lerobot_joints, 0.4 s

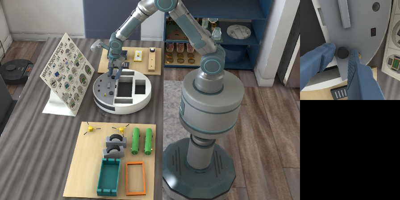R joints 11 35 109 -7 26 112, 569 -119 853, 18 -9 -98, 88 -43 20, 30. Torso joints 129. Base. Camera 338 1475 2103, 0 -74 -67, -100 -2 2
{"j1.pos": 10.7, "j2.pos": 35.0, "j3.pos": 108.8, "j4.pos": -7.2, "j5.pos": 26.0, "j6.pos": 111.6, "grip.pos": 33, "t1.pos": 128.8, "forward.pos": 0.0, "left.pos": 0.0, "turn_left.pos": 0.0}

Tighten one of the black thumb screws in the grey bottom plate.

{"j1.pos": 14.0, "j2.pos": 35.4, "j3.pos": 107.7, "j4.pos": 13.0, "j5.pos": 28.7, "j6.pos": 47.2, "grip.pos": 33, "t1.pos": 128.8, "forward.pos": 0.0, "left.pos": 0.0, "turn_left.pos": 0.0}
